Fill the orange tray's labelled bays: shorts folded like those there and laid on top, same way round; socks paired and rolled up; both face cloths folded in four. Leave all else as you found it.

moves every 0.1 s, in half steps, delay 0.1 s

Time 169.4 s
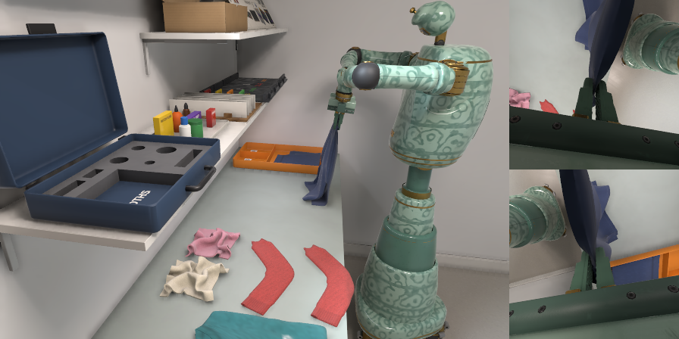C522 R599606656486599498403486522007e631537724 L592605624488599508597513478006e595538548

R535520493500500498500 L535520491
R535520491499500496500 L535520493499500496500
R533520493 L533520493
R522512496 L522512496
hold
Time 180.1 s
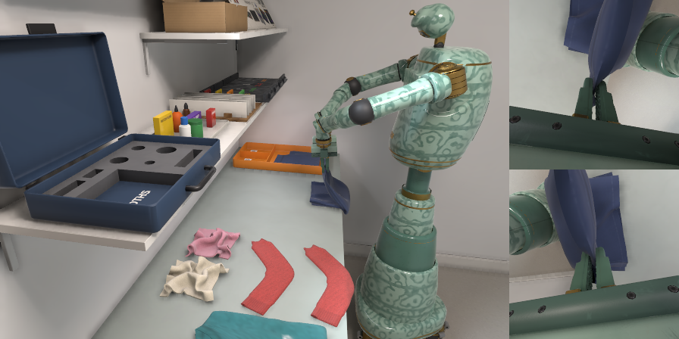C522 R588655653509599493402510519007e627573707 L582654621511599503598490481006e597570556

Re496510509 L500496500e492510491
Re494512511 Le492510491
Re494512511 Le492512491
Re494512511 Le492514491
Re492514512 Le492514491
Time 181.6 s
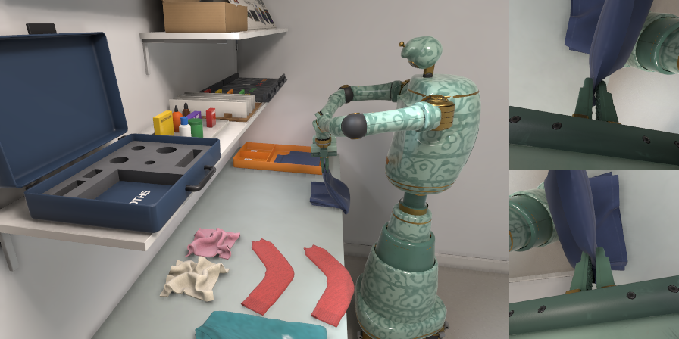C522 R588655653508599493402510519007e622584716 L582653621511599503598490481006e590581550

Re491516508 Le491516494
Re491516506 Le491518496
R502500500e491514506 Le491516496
Re491514506 Le491516496
Re491516506 Le491516496
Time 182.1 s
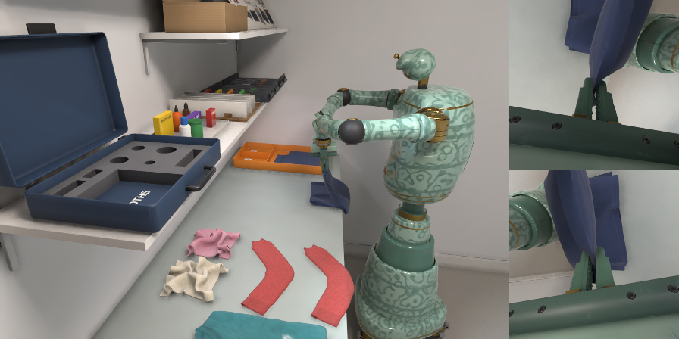C522 R588655653508599493402510519007e620588718 L582653621511599503598490481006e588586549

Re493514505 Le493514497
Re493512504 Le493512497
R502500500e495510503 L502500500e493512497
Re494510501 Le496510499
Re496508501 Le496506499
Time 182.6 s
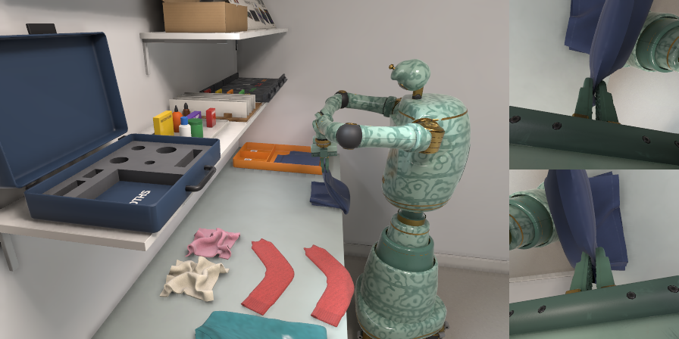C522 R588655653508599493402510519007e618592720 L582653621511599503598490482006e586590548

L502502500
R500502500e496506501 Le498506498
Re498502500
hold
R502498500
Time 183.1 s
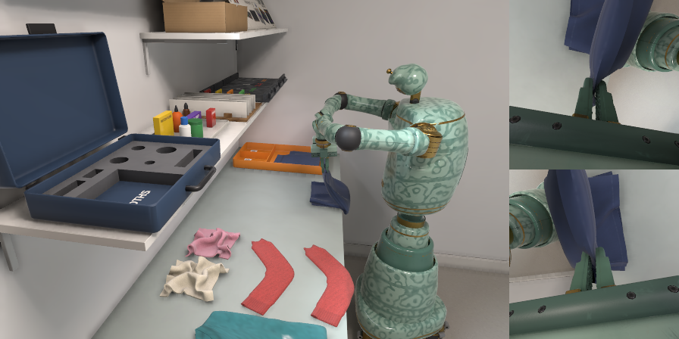C522 R588655653509599493402510519007e617592720 L582654621511599503598490481006e585591548

hold
hold
L500500500
hold
hold
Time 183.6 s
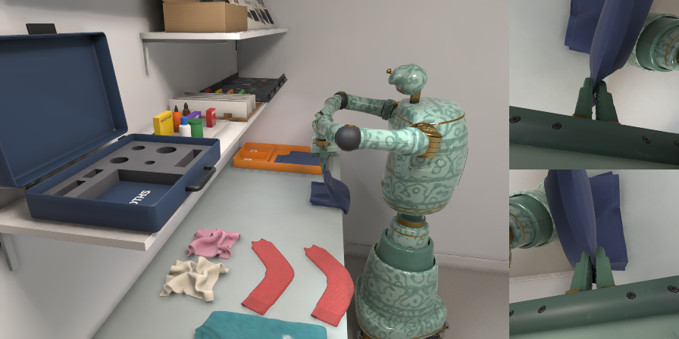C522 R588655653509599493402510519007e617592720 L582654621511599503598489481006e585591548

R492512502499500496500 L492512502500500498500
R482524504 L482524504499500496500
R478528504499500494500 L478528504499500494500
R478526504499500494500 L478526504499500494500
R480526504499500494500 L480528504499500494500
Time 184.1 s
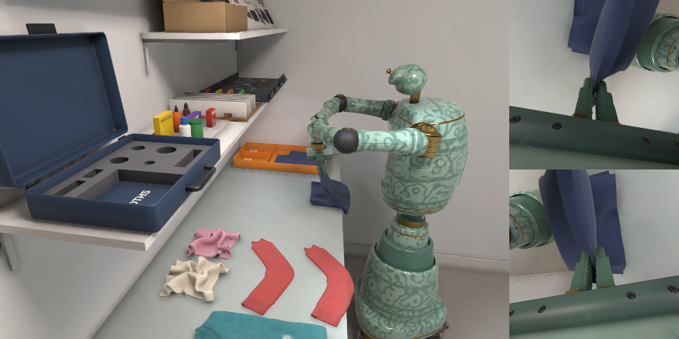C522 R584660653513599492403514519007e616596719 L578659622515599502597486482006e584594550

R480526504499500496500 L480528504499500496500
R478528504499500496500 L481528506499500496500
R479528506499500496500 L481526506499500496500
R481528506499500494500 L478526504499500494500
R480526504499500494500 L478528504499500494500
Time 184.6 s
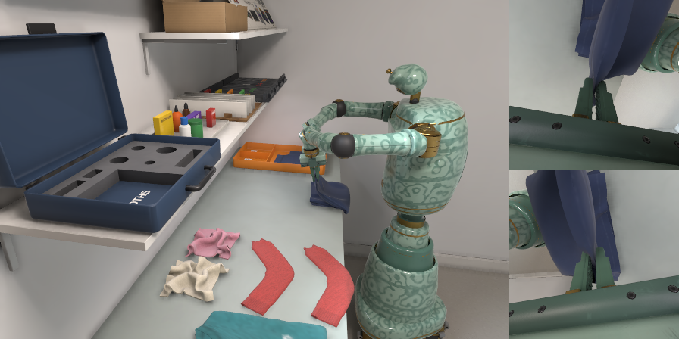C522 R579667655517598491404519519007e615602716 L572666623519598501596481482006e583600554

R480526502499500494500 L480528504499500496500
R480528504499500496500 L482528504499500496500
R484530503499500494500 L484530503499500494500
R486530503499500494500 L486530503499500494500
R488532502499500494500 L487532505499500494500
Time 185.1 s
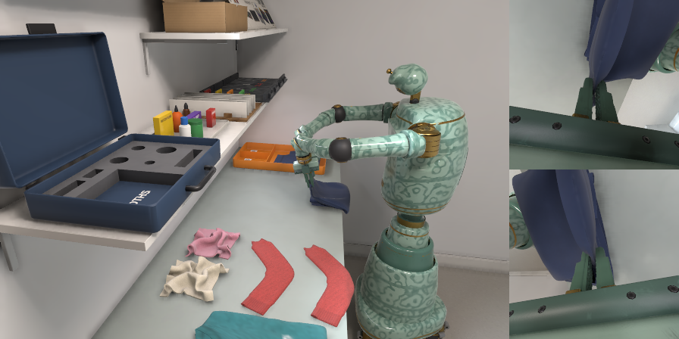C522 R574675656523597490405525518007e613608711 L567674624525597500595475482006e583606559

R488532502499500494500 L489532504498500492500
R488532502498500492500 L489530504498500492500
R486532503498500492500 L488532502499500494500
R486532503499500494500 L486532503499500494500
R490530502499500494500 L488530502499500494500
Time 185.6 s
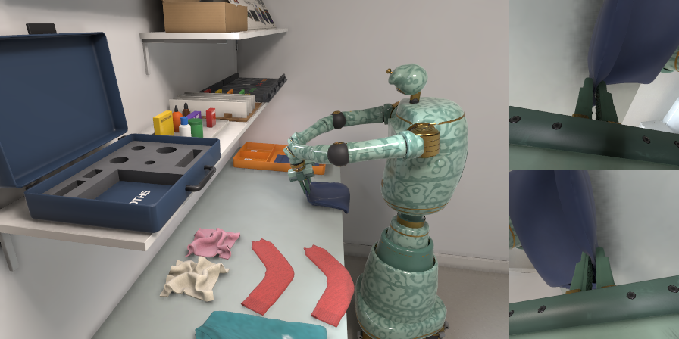C522 R570684657530595488407532518007e612615704 L563683625532595498593468482006e584612566

R494516501 L494516501
hold
R500498500
L500500500
L500500500
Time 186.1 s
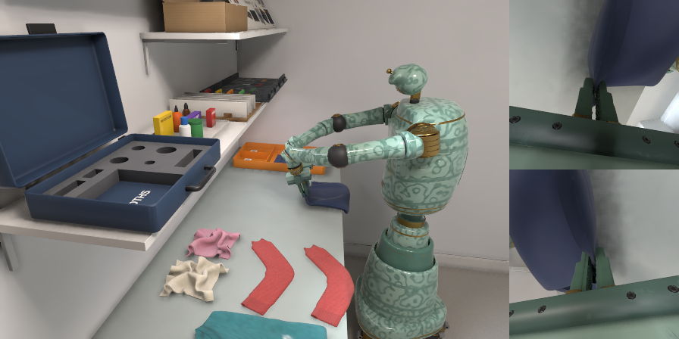C522 R569688657532594488407534518007e611618700 L562686625534594498592466482006e584616570

hold
hold
E500498
E500494
E500491
hold
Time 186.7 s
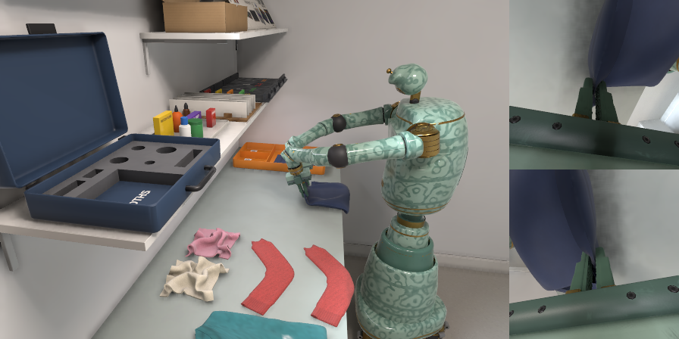C522 R569688657532594488407534518007e611618700 L562686625534594498593466482006e584616570

hold
hold
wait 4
R500504502 L498504502
R497510505 L497510507
R495514507 L497514507
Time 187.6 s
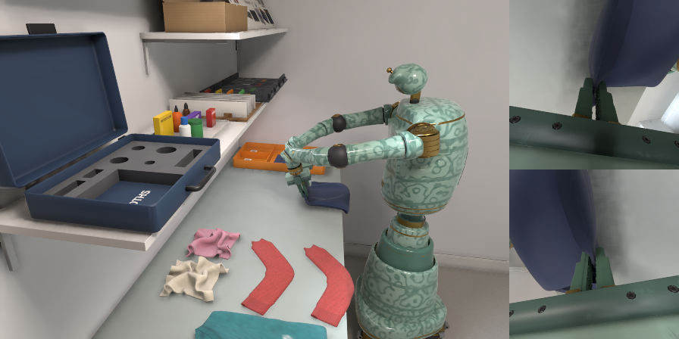C522 R568689658532594488407534518007e612619699 L562687626534594498592466482006e584616571

R497512507 L497512507
L499506504
hold
L502500500
R500500500
hold
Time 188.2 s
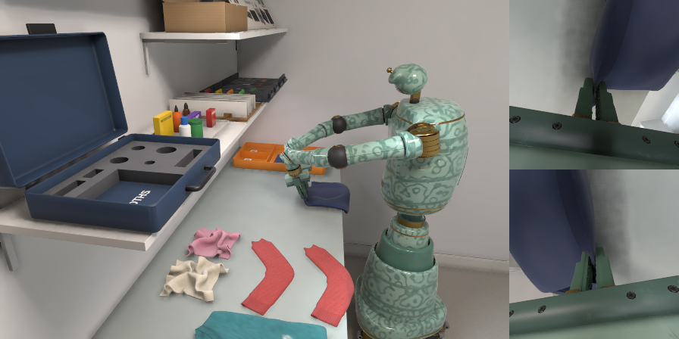C522 R568690658532594488407534518007e612620699 L561689627534594498592466482006e585618573

hold
hold
R498498500501500506523 L498500500503500504524
R494500501502500512540 L494500501504500509540
R492500502503500514528 L492500502503500514540
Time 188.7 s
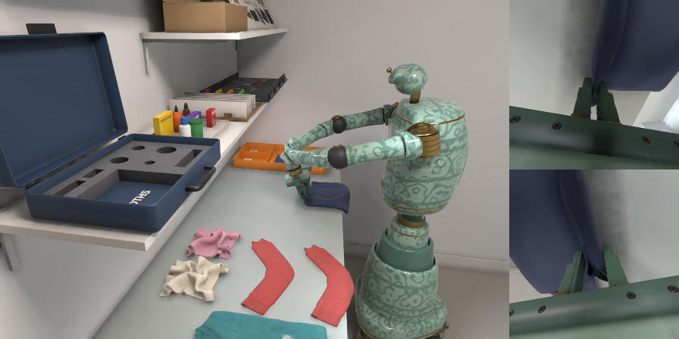C522 R567691658528595489406529518047e612619700 L560690627531595499593469482039e585618571

R494500501502500512500 L492500502503500514517
R496500501 L496500503502500508500
hold
hold
R502498500500500502500
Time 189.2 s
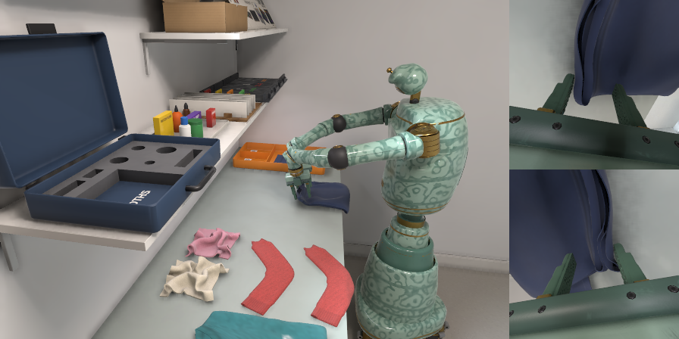C522 R566691659523597490405524518056e612619702 L559690627525597500595476482056e585617569

hold
hold
hold
R485502505501500506500 L486502501502500508500
R471504508503500514500 L472504503503500516500
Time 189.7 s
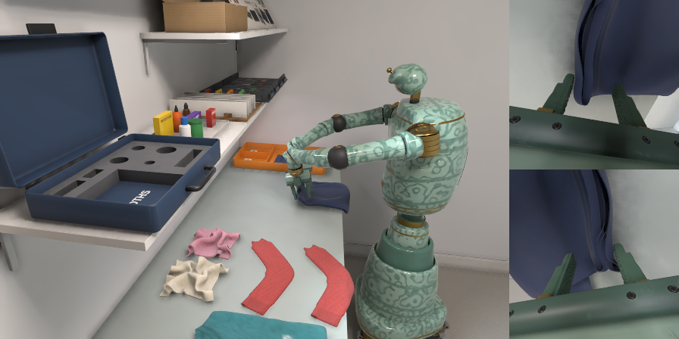C522 R565691659521597491404522518056e612619702 L558690627523597500596478481056e585617569

R467504507504500518500 L467506507504500518500
R465504507504500518500 L465506509504500518500
R465506507504500518500 L465506509504498518500
R466506505504500518500 L467506507504500518500
R466506505504500518500 L467506507504500518500
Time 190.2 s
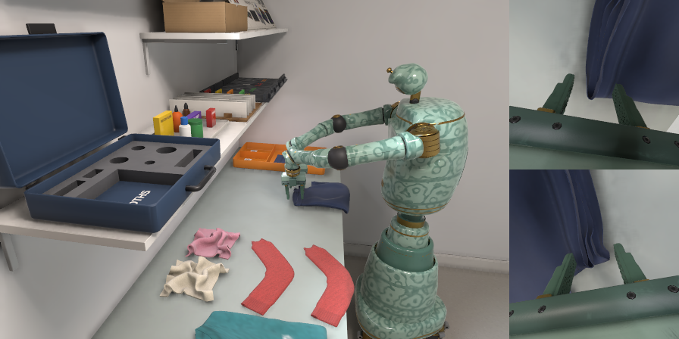C522 R555693661505600494402506519055e612619701 L549692630507600504598493481056e585618570

R465506507504500518500 L467506507504500518500
R467506509503500516500 L467506509505500515500
R467504507503500514500 L467506509505500513500
R467504507502500510500 L467504507502500510500
R469500506502500508500 L471502506502500508500
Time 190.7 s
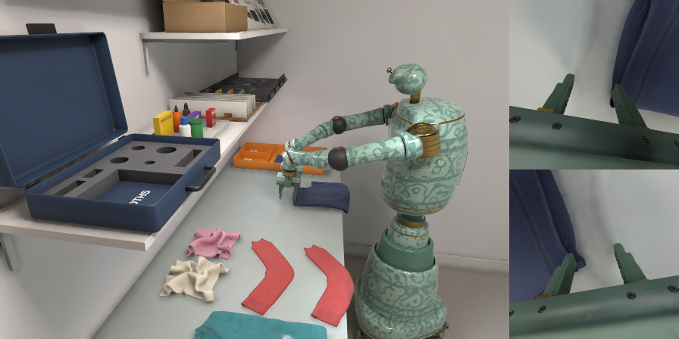C522 R547694663494600497402494519056e612620699 L540693632496600507598506481056e585619571

R477490507501500506500 L478490504
R486478503 L489476504e495482503
R494470501e495480505 L494468501500500502500
R496468501e497476507 L496468501
R502468500500500502500 L502468500500500502500
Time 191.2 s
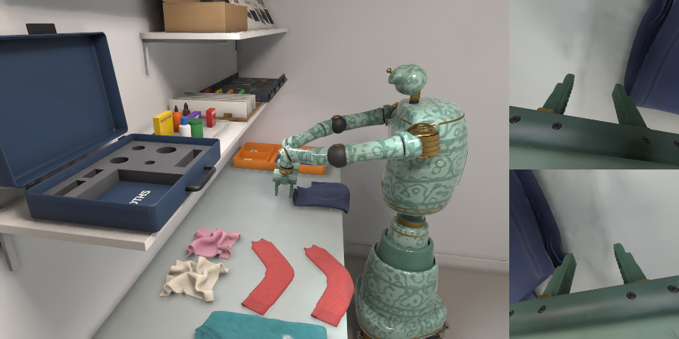C522 R542690664490600497402491518055e611619697 L536689632493599508598509481056e585617574

R510470498 L510470498
R514470497501500504500 L513470495501500504500
R516470497501500504500 L515472495
R518472496501500504500 L518472496501500504500
R518472496501500504500 L518472496501500504500
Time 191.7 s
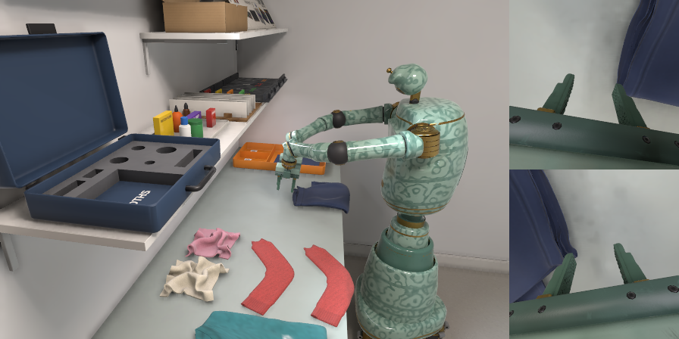C522 R545682664487599498402488518055e611613703 L538681632490599508598512481056e583612569

R518472496 L516472497501500504500
R516472499500500502500 L516472497501500504500
R516472497501500504500 L518472496
R518472496501500504500 L518470496501500504500
R518470496501500504500 L516472497
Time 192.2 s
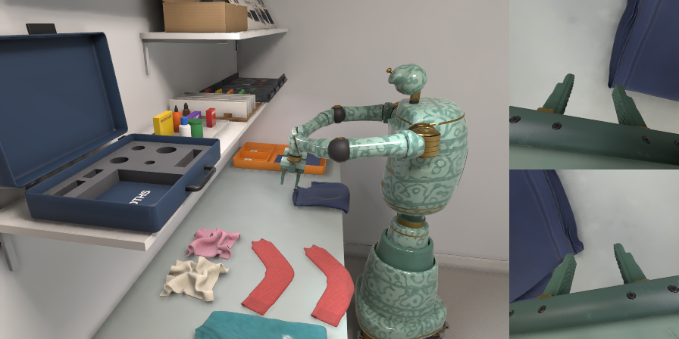C522 R549675663483599499403484518055e612608709 L543674631486599509597515481056e583607563

R518472496501500504500 L515472495501500504500
R516472497 L516472497
R516474497500500502500 L515474495499500504500
R510482498500500502500 L510484498
L506494499500500500500
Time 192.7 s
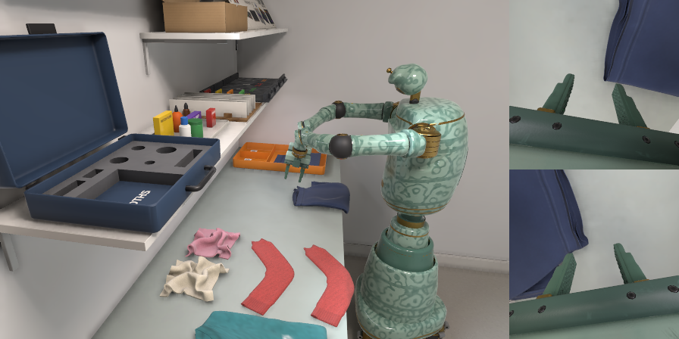C522 R553667662480598500404480518055e614603714 L547667630482598509596520481056e583602558

hold
hold
hold
hold
B497500500
B487499499
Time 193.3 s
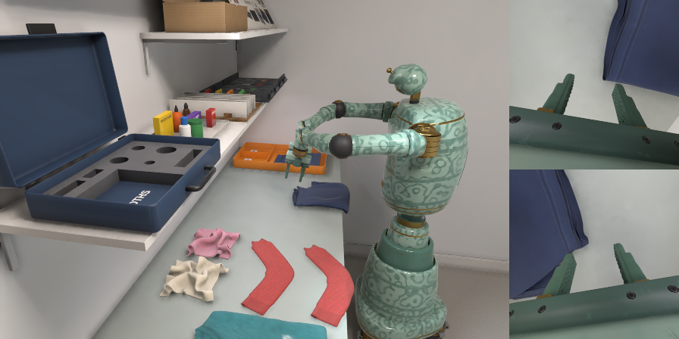C522 R553667662480598500404481518055e614603713 L547666630482598510596519481056e583602558

B473497499
L508494500 B460495499
B450493499
B443493497
B440493497
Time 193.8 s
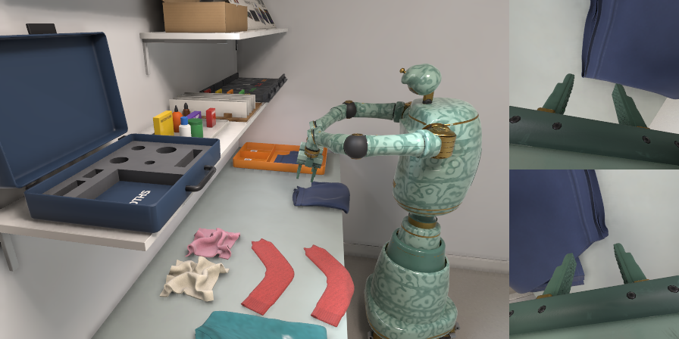C522 R572668661480598500404481519055e637603712 L566667629483598510596519481056e605602557

B441493498
B446494498
B454495498
B465496498
B479498499
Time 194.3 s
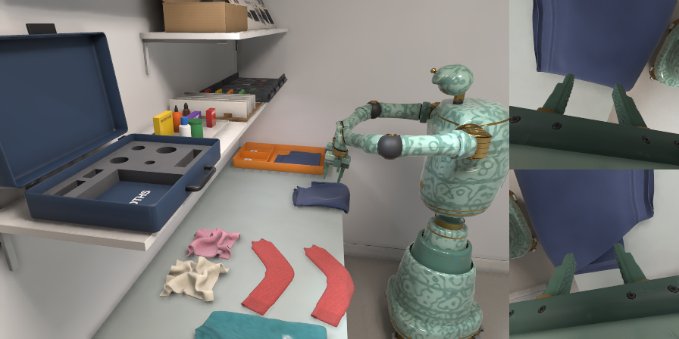C522 R601667659480598500404481520055e664603710 L595666627482598510596519480056e631602555

hold
hold
hold
hold
hold
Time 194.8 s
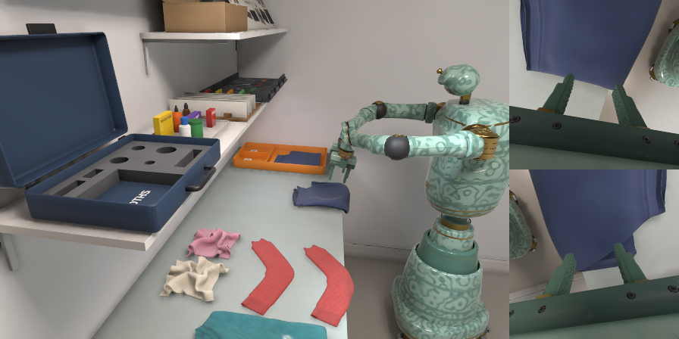C522 R604668659480598500404481520055e666603709 L598667627483598510596519480056e633602554

hold
hold
R515500501505502513503 L511502494501500514503
R529502504508502527506 L524504487502500528505
R538502504509502533500 L531502483503498534500
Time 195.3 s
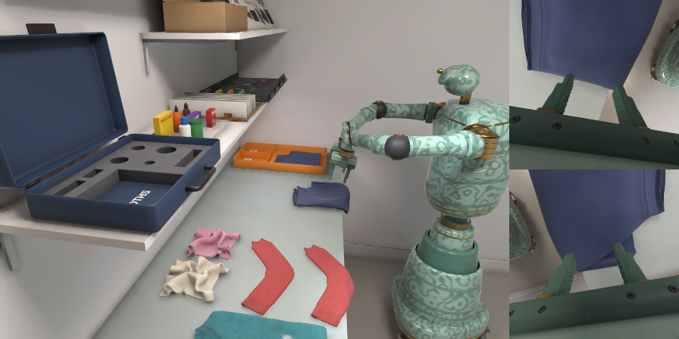C522 R605668659477597501405477520059e667602711 L598667627479597510595523480059e633601553

R535500503507502533500 L531502483503498534503
R533502503507502533500 L529504484503500534500
R535502503509502533505 L527504484503500532500
R535500503509502533500 L529504484505500532500
R535500503509502531500 L529504484503500534505
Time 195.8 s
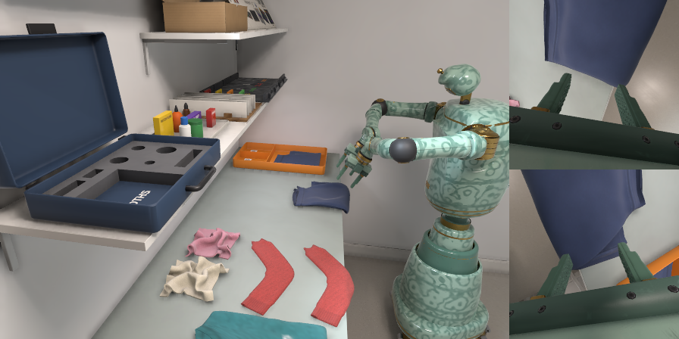C522 R615668660445583510419444518066e671602719 L607668622447584514582555482064e634602544

R535500503509502531500 L529502484503498534500
R535502503509502533505 L530504485503498534500
R534514505509502533500 L528514488505500534500
R534528507507502531500 L529526492505500534504
R533540511507502531500 L530538496505498534500
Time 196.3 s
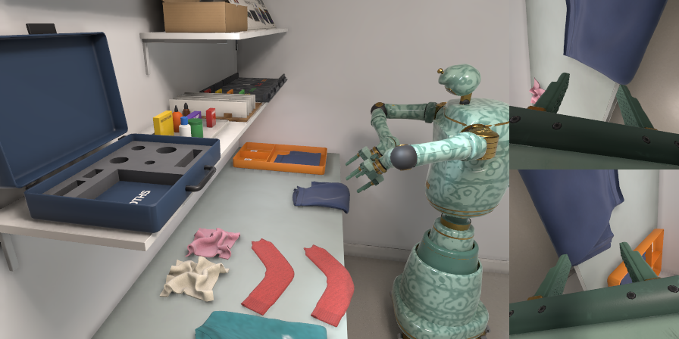C522 R624669660425564517437423514072e671608718 L614669618426565517563576486069e635609544

R534546513507500533503e510570488 L531546500505500534500
R534548513507500533500 L531550500505500534500
R531548510507500531500 L531550500507500533503
R522550510507502531500 L522552499507500531500e527576523
R512552508507502531500 L512554499507500531500e526566525
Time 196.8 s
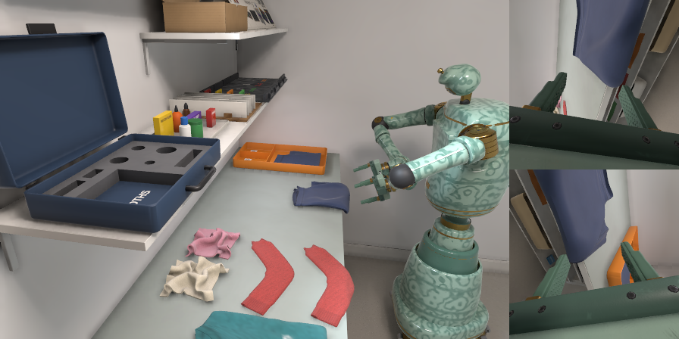C522 R632681663410538520463408509075e674627716 L622681618410538520537592492076e639631549

R499554504506500529500e533574483 L498554502506500529500e526558527
R492552502506498527500e537570484 L492552502506500527500e529552520
R495534503504500518500 L494532501501500516500e521534510
L500512500
L500502498500500500500
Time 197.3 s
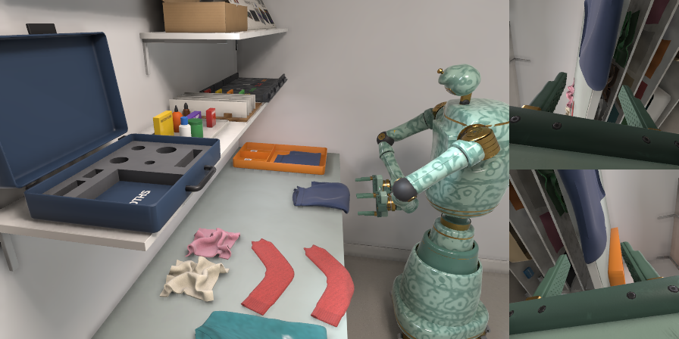C522 R633694664403513522487401503075e682645711 L622694618403514522513599497076e647645555

R500500500
hold
L500498500
hold
hold
L498500500
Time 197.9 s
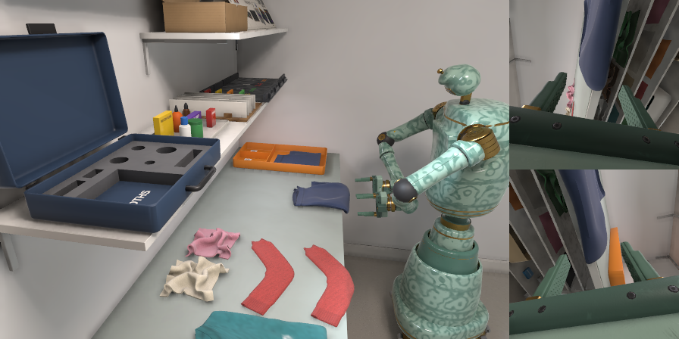C522 R633694664403514522487401503075e682645711 L622694618403514522514599497076e647645554

hold
L500498500
hold
hold
R490504502 L490504502
R479510507 L478508505
